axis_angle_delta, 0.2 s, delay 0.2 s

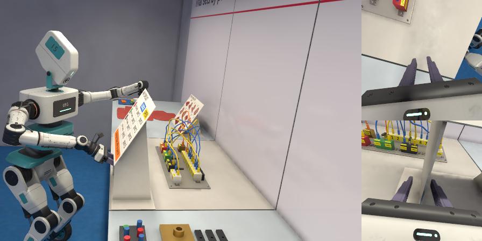R 641 -145 57, 76 45 -47, 51 -86 0, 56. L 464 421 140, 10 -8 -99, -58 -81 0, 32. Base. Camera 1357 -1567 752, -29 92 -25, 94 32 11

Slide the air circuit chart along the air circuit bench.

right position: 0.0 0.0 0.0; rotation: 0.15 -0.63 -0.76 0.1; gripper: 1.6
left position: 0.0 0.0 0.0
base: 0.0 0.0 0.0
